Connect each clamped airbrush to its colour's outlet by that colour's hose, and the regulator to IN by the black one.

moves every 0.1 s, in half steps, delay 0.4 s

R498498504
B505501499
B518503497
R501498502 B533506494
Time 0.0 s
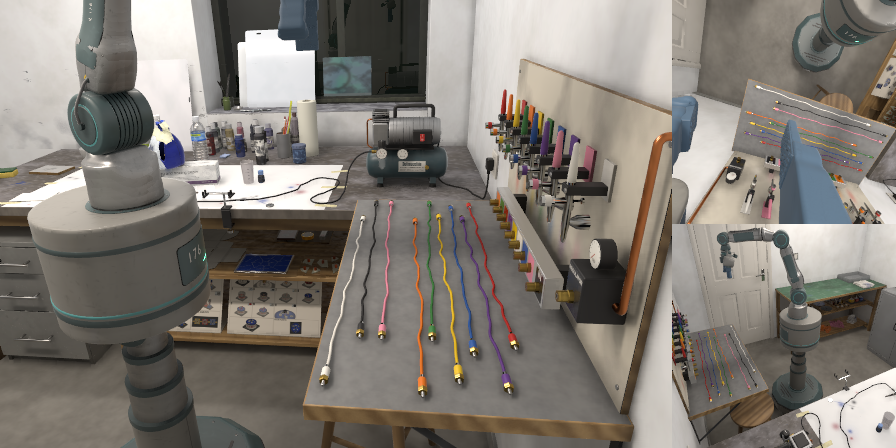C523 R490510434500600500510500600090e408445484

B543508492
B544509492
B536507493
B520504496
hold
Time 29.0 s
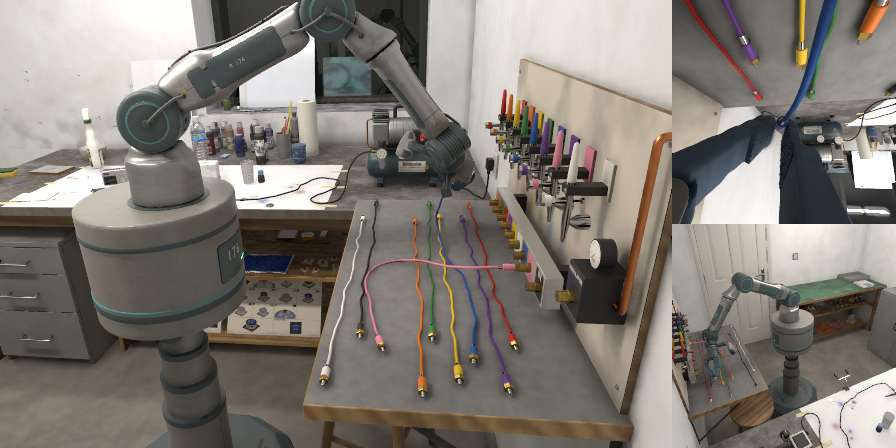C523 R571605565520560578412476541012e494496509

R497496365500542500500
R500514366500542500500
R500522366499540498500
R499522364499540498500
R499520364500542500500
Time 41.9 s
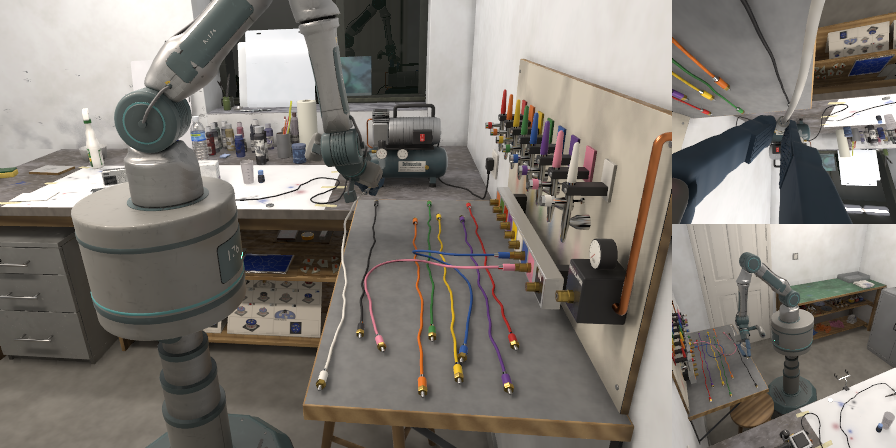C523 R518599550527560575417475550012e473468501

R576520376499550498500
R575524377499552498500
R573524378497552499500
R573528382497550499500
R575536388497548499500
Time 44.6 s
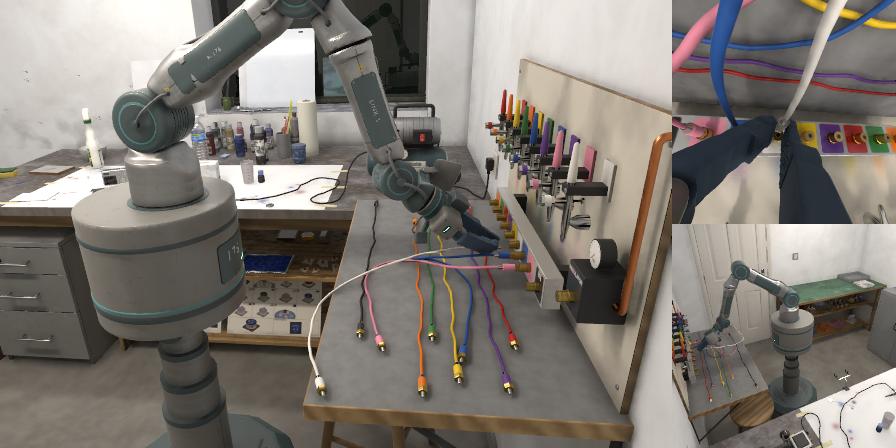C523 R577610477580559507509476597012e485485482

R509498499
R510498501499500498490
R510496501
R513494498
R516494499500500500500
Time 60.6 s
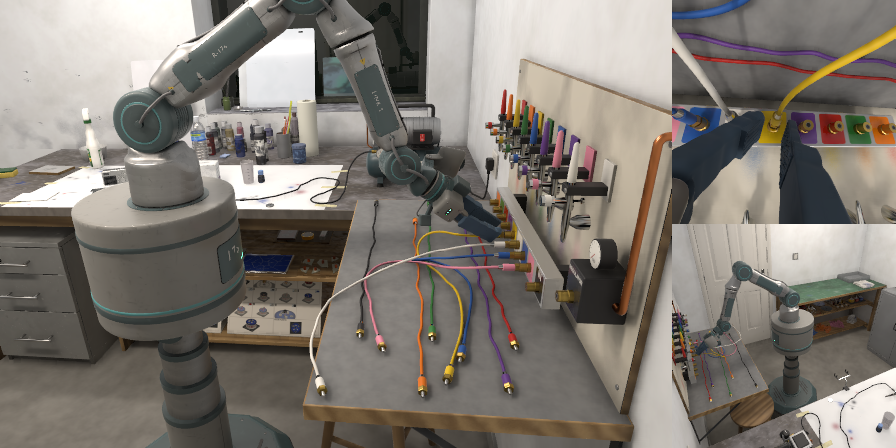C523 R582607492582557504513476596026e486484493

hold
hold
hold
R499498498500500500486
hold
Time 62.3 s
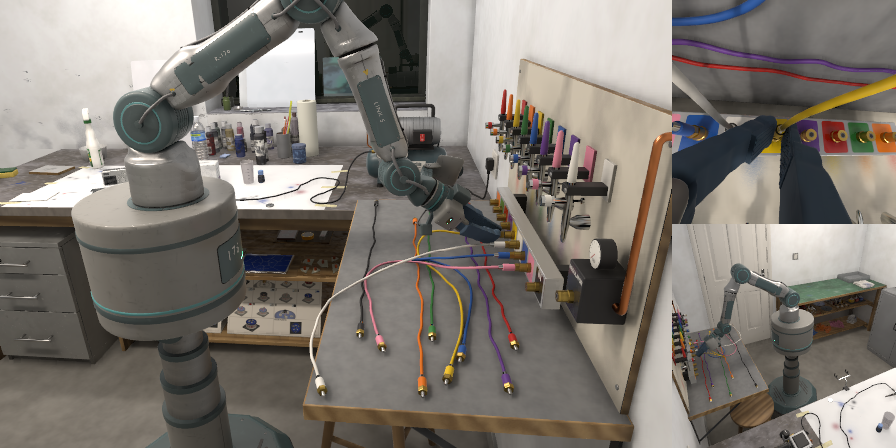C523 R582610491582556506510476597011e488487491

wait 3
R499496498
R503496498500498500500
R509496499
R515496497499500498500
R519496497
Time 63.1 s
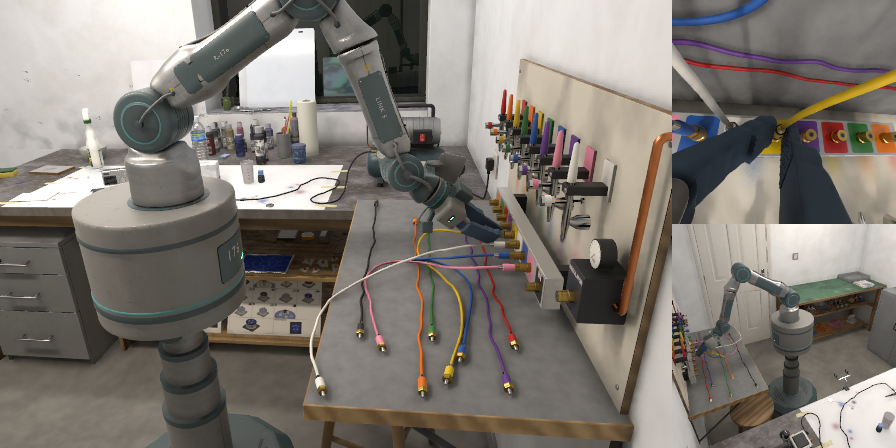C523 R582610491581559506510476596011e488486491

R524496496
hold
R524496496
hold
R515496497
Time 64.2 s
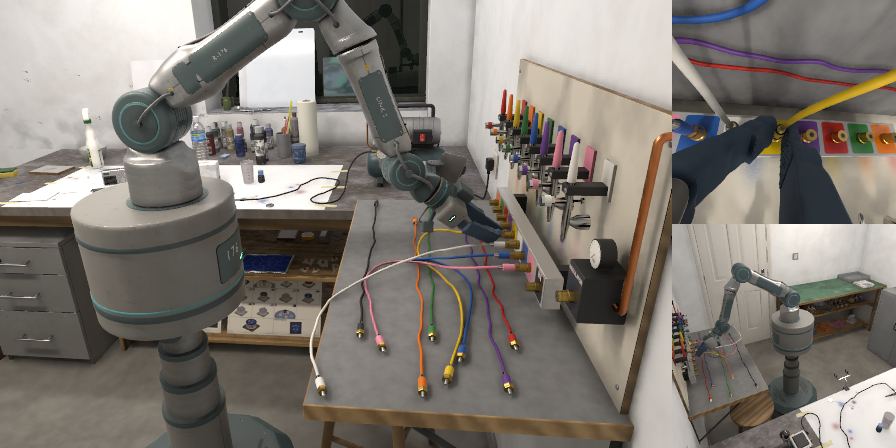C523 R583610491580560507510476597011e488487491

R491496501
R489496502
hold
hold
R496496501
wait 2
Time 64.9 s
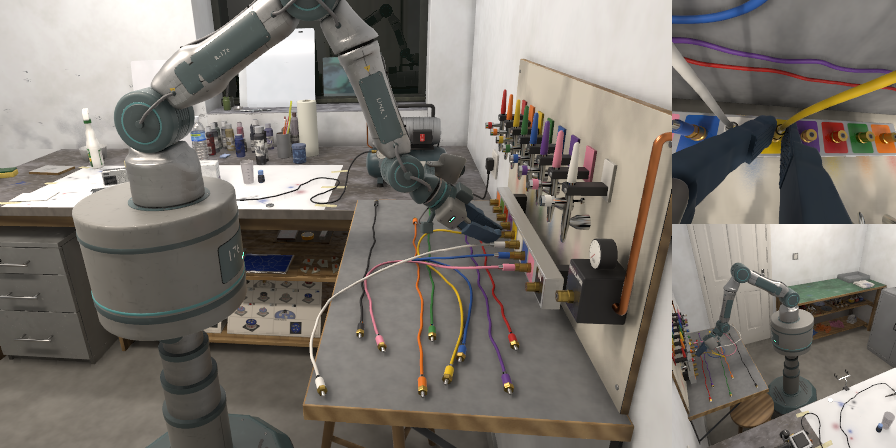C523 R583610491581558507509476597011e488486491

R496496501
R498498501
hold
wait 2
R498498501500500500510
hold
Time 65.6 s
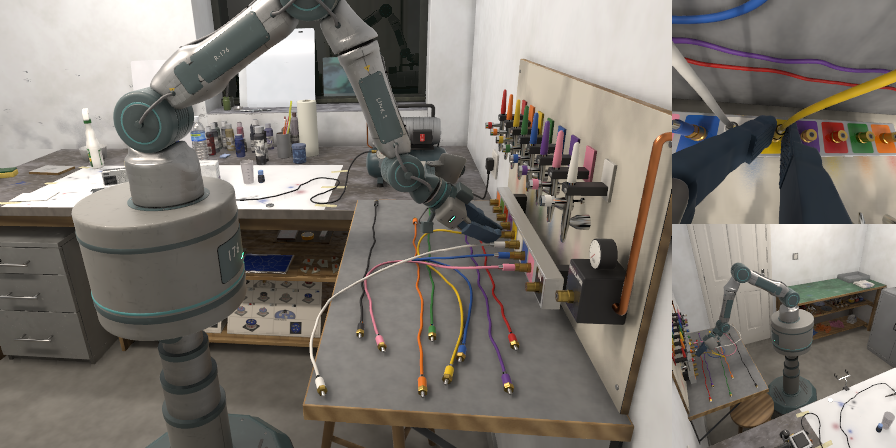C523 R583610491581559507509476597011e488486491

hold
hold
R493492500
R476474504
R460452512500498500504
R452436529500492500500
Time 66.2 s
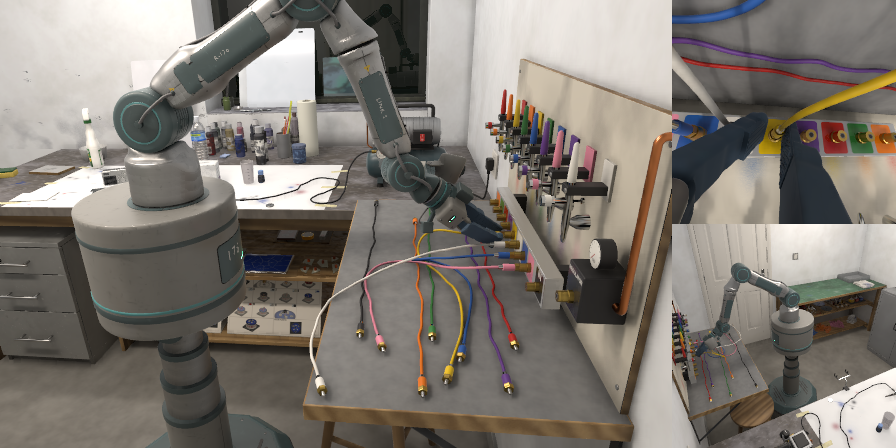C523 R583610491581559507510476597022e488486491

R455436551500484500500
R465450581497468499500
R474468606496454501500
R486488617496444501500
R493500617496442501500
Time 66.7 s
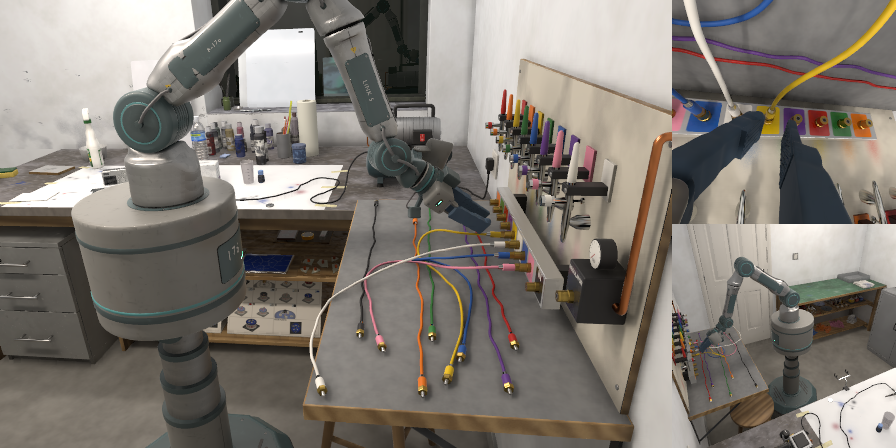C523 R575600495580559510506476597026e482478493

R495508613496440501500
R497508612496440498500
R499514611496440498500
R502522609496442498500
R508538600498442497500
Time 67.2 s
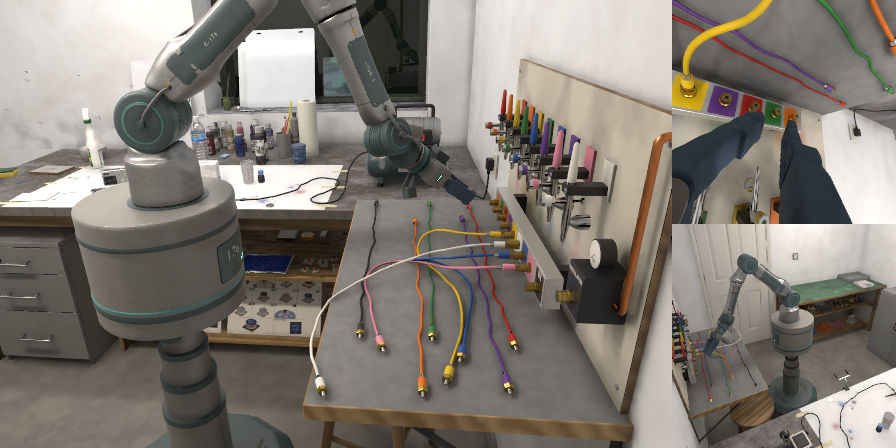C523 R570596522570560539465480592026e478473498

R514554587498444497500
R522564562499456498500
R525564538499470498500
R524556515499484498500
R522544500500492500500
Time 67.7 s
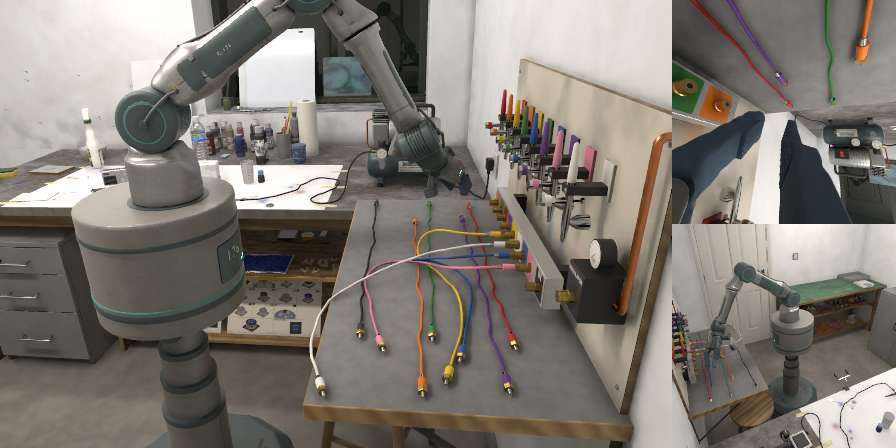C523 R571602549543561567424485563026e486483503

R512522497
R503506498
hold
hold
hold
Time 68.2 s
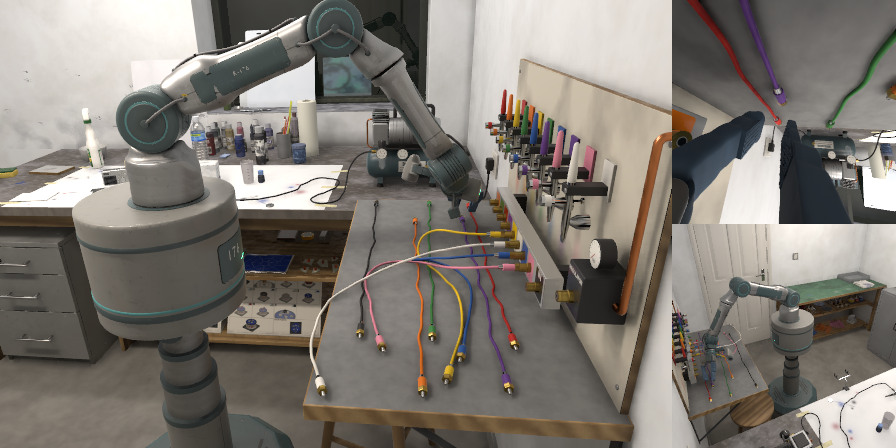C523 R578617556528561574412485546026e497503506

hold
R498496497
hold
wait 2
R494512499500492500497
R493524500500486500500
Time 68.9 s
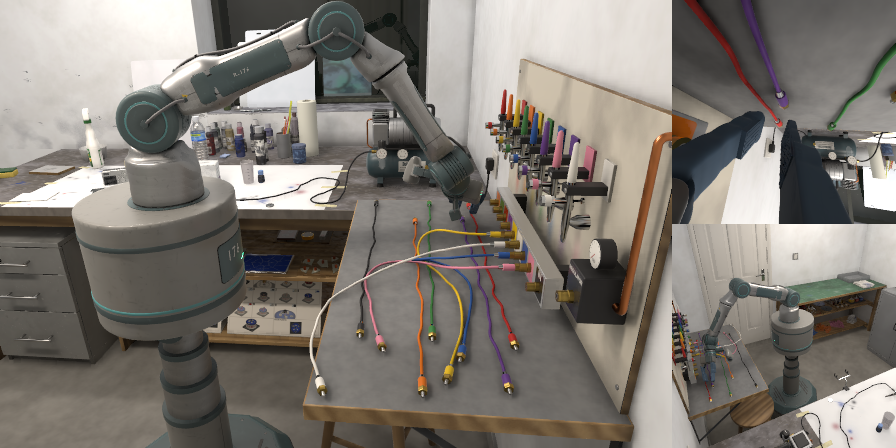C523 R578617556529561574413485546026e498504505

R493532500501486502500
R494528502503488501500
R496524501
R497520499500498500495
R496510498501500504500
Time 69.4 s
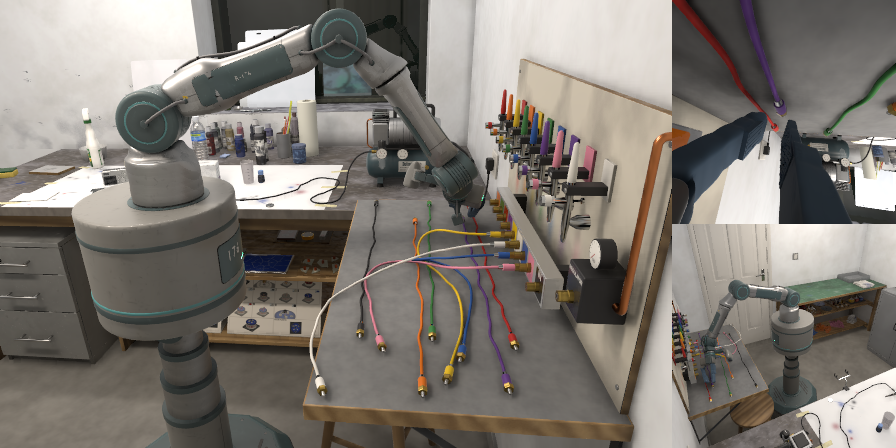C523 R577621556524561575410485541023e499508505

R498508497502500511491
R498508497504500514500
R498508497504500514500
hold
hold
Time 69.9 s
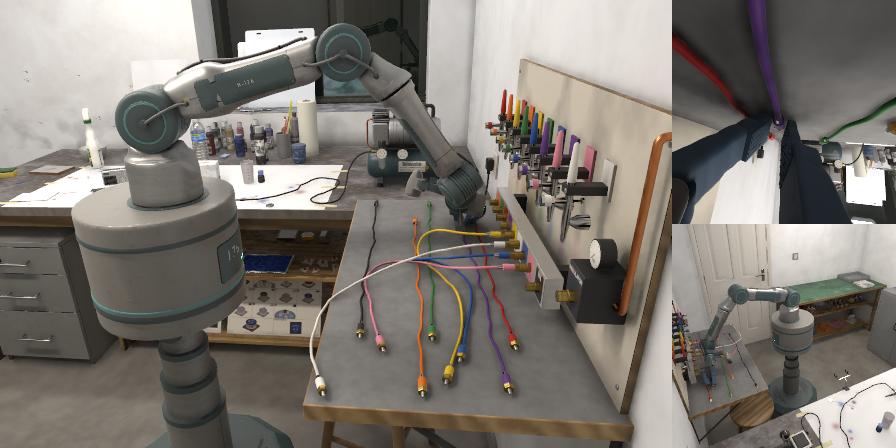C523 R577625556519560577408483536015e501514504

hold
R494480494501504504500
R492448488501510504500
R485406474500524500500
R475386459499538498500
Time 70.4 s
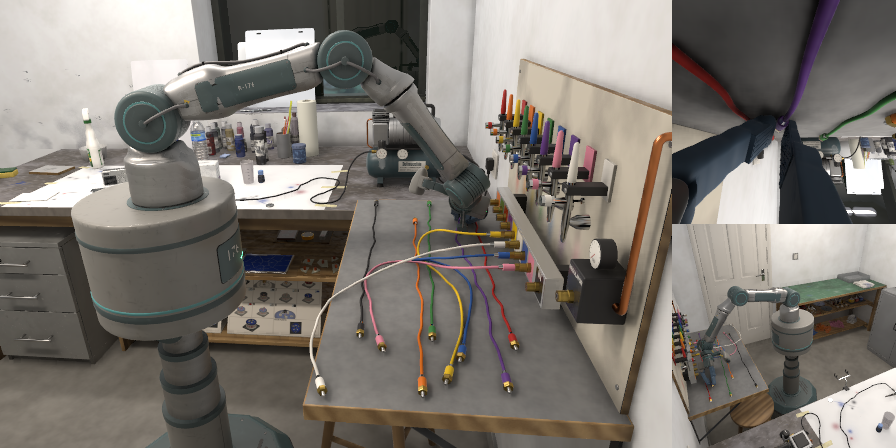C523 R577625556515559579410476535012e502517503

R472384447500548500500
R477400439500552500500
R484430429500554500500
R492458419500554500500
R498488410500554500500
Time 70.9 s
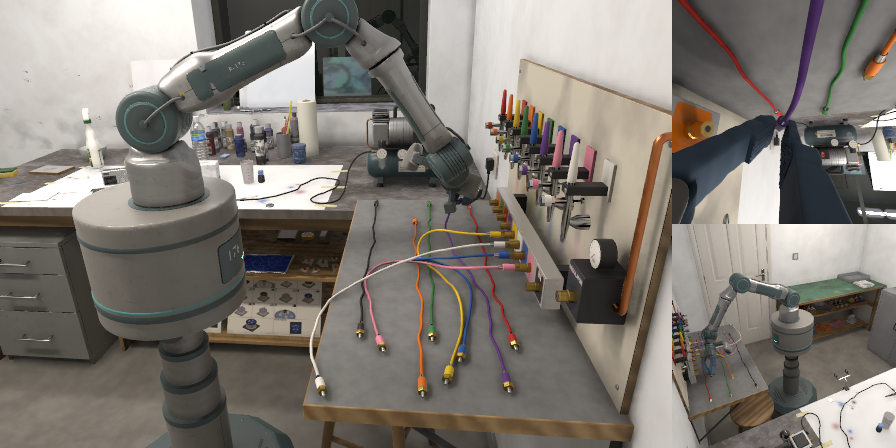C523 R574607550531560574419475554012e495498502

R502508405500554500500
R503520402499556498500
R504524401499556498500
R505536406497556499500
R504550416497552499500
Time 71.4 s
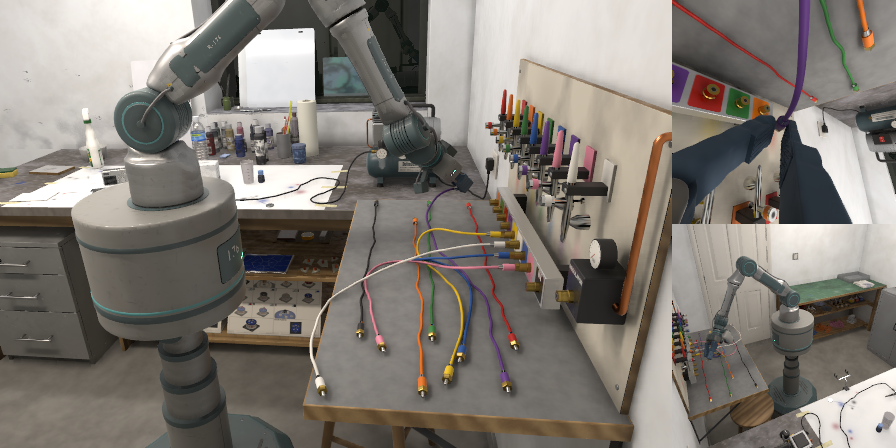C523 R572595530562559551454474585012e481476499

R508554440497542499500
R516548463499528498500
R527528482499514498500
R529510493
R521498498
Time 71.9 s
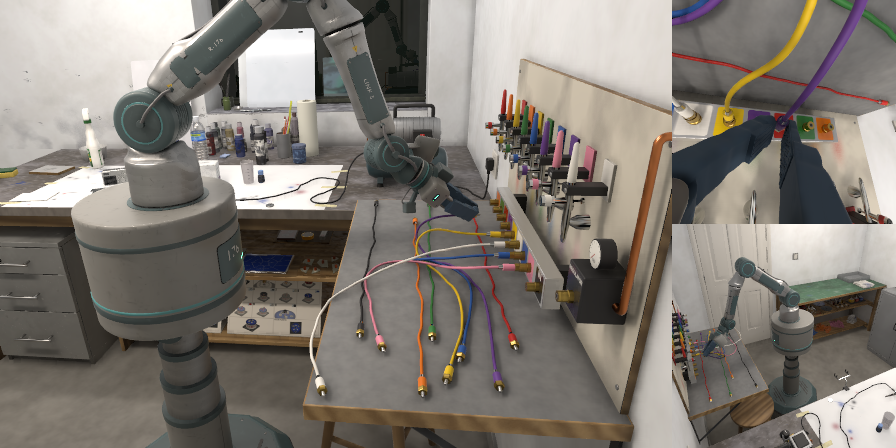C523 R574603507578560520494475597012e482478497

R507498500500500500500
hold
hold
R504488502
R509482506500502500500
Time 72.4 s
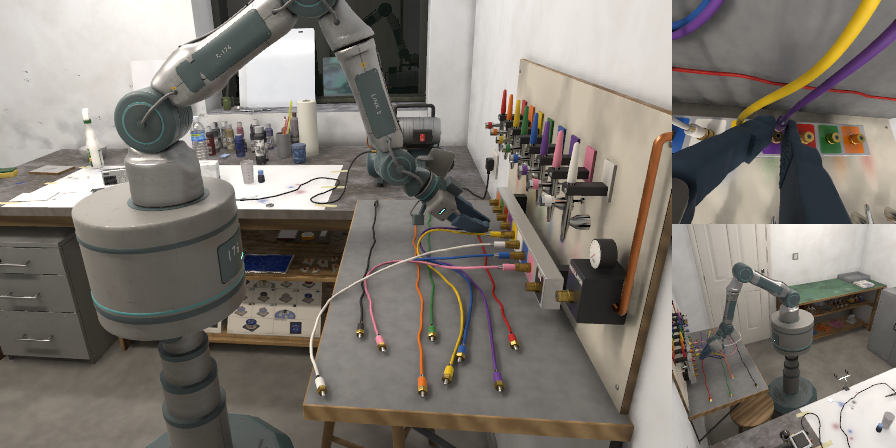C523 R580610502580559509507476597012e487485498

R513484506
R511492502
R512498500
R509498499
R509498499
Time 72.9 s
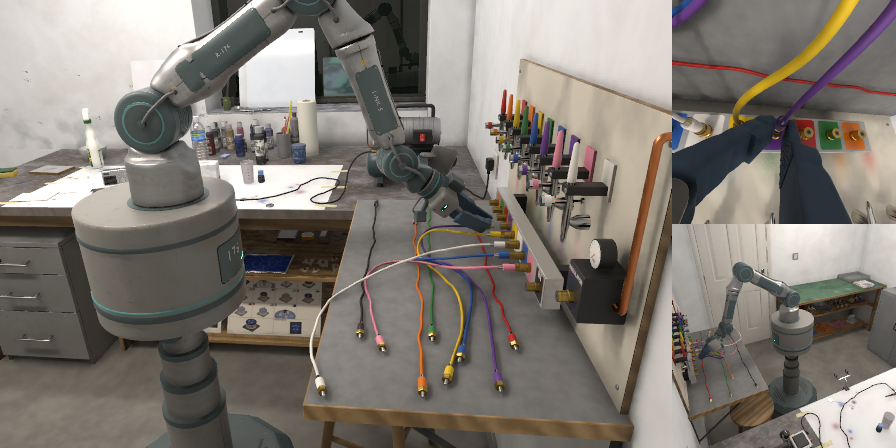C523 R581608503580560508508476597012e487484498

R508496497500500500490
R508496497
R512496497
R517496496501500497500
R519496497
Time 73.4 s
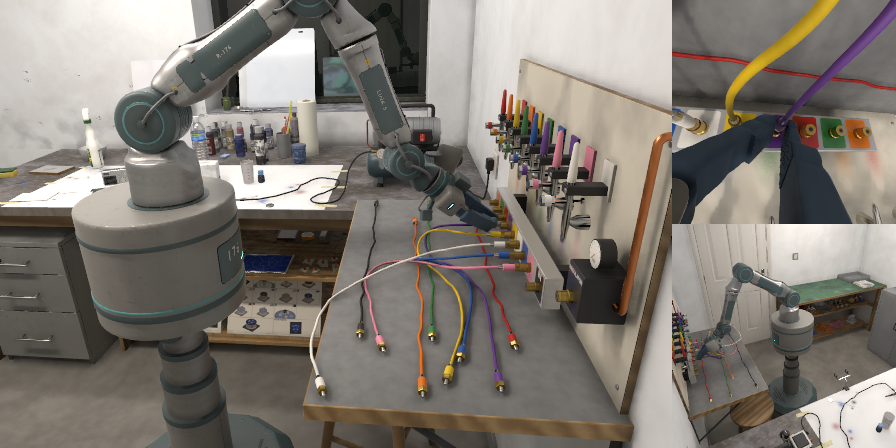C523 R584608503580560508508476597012e487485499

R524496496
R528494496
R529494497
R531494496499500496504
R517502496499500498500
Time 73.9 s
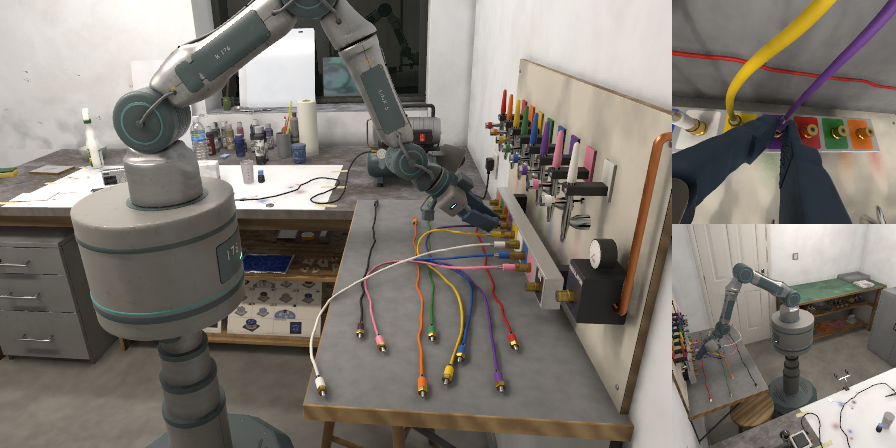C523 R585608502579561508508476597010e488486498

R496496501
hold
hold
hold
R496500501
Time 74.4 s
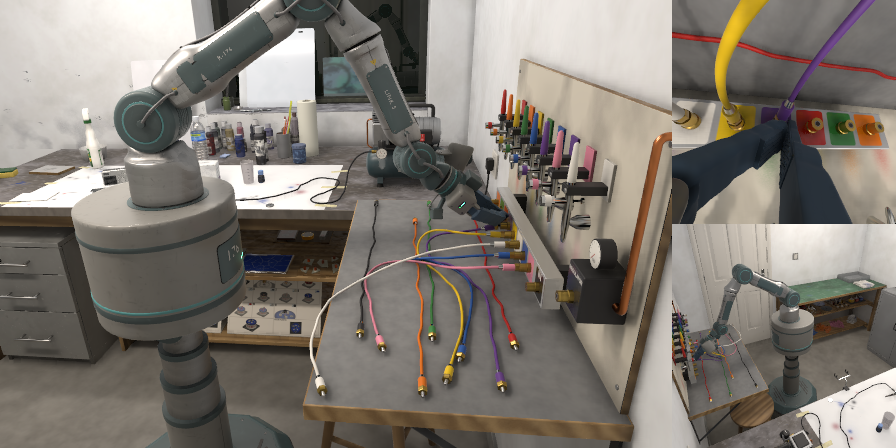C523 R589607502580560509508476597000e489487498

R496500501500500500524
R487496502
R474490505501502502500
R469490508500506500500
R472494509500510500500
R481500508
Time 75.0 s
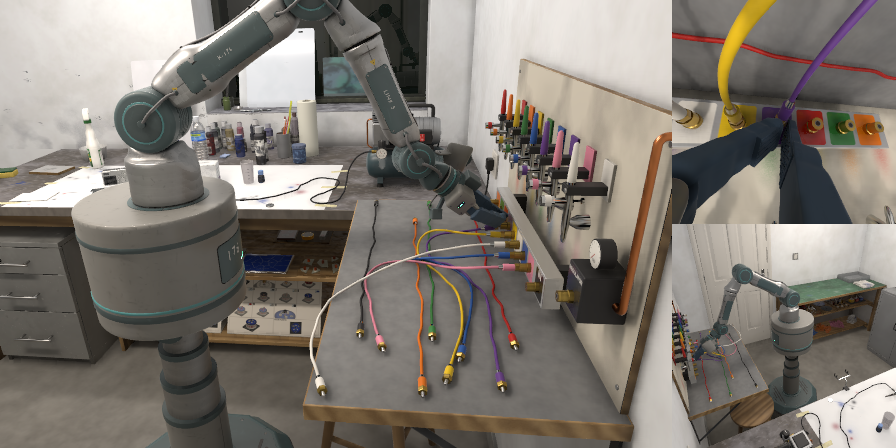C523 R589607502580559508508476597004e488486498

hold
hold
R500500500500502493500
R498502501498504487500
R498506501497506478500
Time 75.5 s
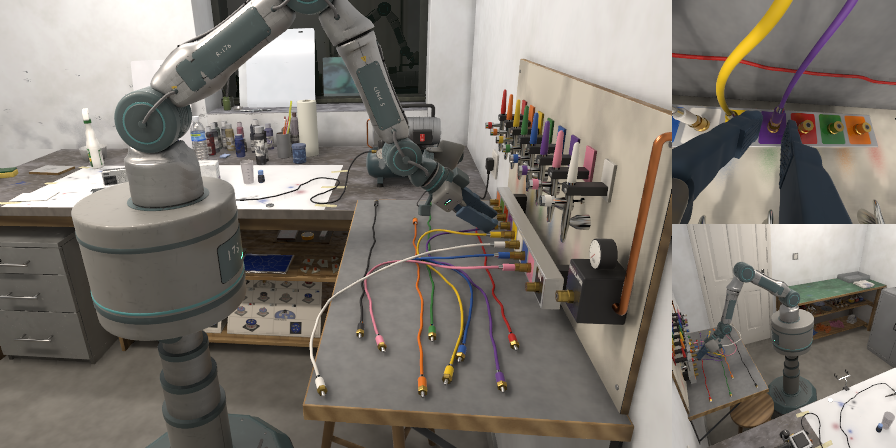C523 R583606504580560505513476596028e486483501

R498504501496508472500
R498506501496508472500
R498506501496508476500
R502510499497506485500
R506512498499502491486
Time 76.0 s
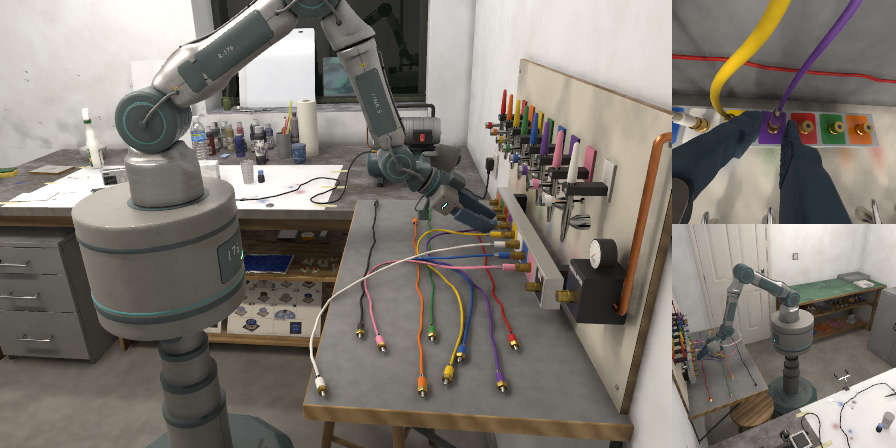C523 R583607504585553502513475596028e488486502

R504508492499492496500
R498504489501484497500
R496498491502486499500
R497498495
hold
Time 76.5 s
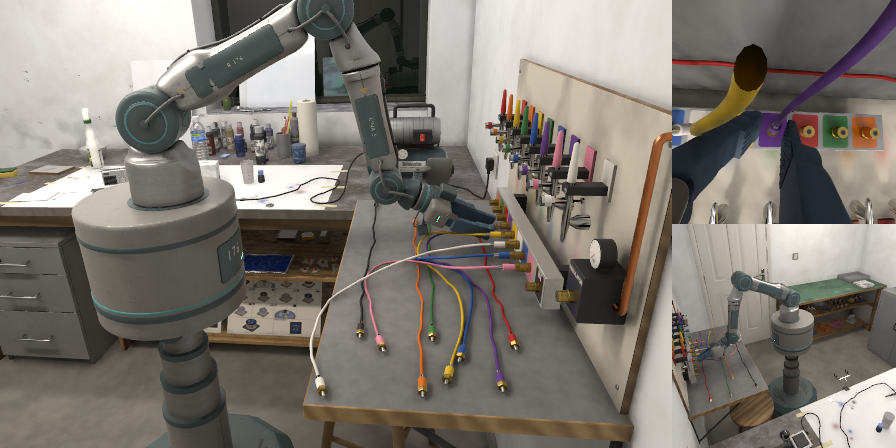C523 R584610504593538496514476596028e494495505

R499498498500500500486
hold
hold
hold
R499496498498498501500
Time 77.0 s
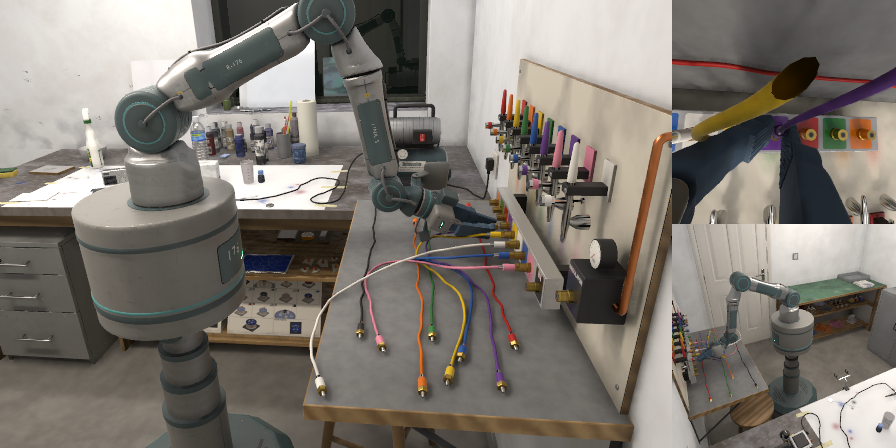C523 R584611503593537504506475597014e494496501

R500496500499498510500
R502494499502498518500
R502492499503498522500
R501492497501498523500
R502492499503498522500
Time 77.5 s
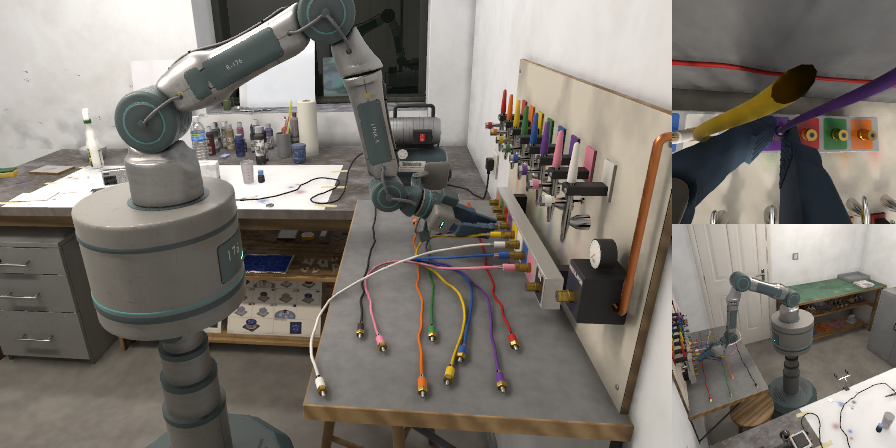C523 R584611503593537504506476597012e494496501

R502492499500498519500
R502492499500500512500
hold
R503494498501500497500
hold
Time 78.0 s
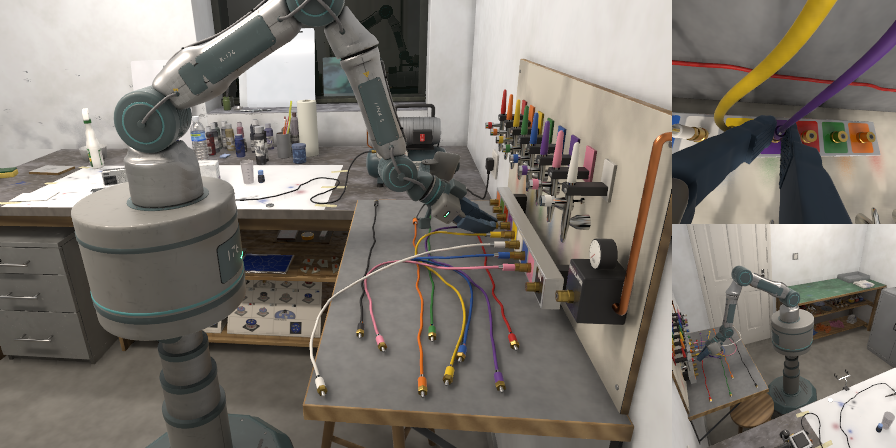C523 R584610503583555506510475596011e490488500

hold
hold
R503494498499500496500
R508496497
R511496498
